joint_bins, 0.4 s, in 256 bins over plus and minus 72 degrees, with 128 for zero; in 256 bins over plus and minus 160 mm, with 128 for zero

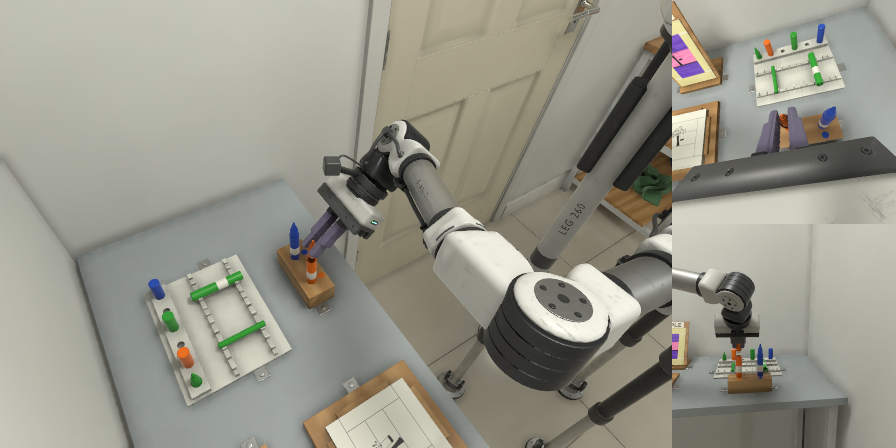R joints 15 101 96 116 126 99 -113, 527 -468 145, 70 -22 -68, -30 -95 -1, 12. Torso joints 608. Base. Camera 865 -164 739, -51 -39 -76, -65 76 5

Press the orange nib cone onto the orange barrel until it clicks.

128 128 129 128 129 128 128 1 128 128 128 128
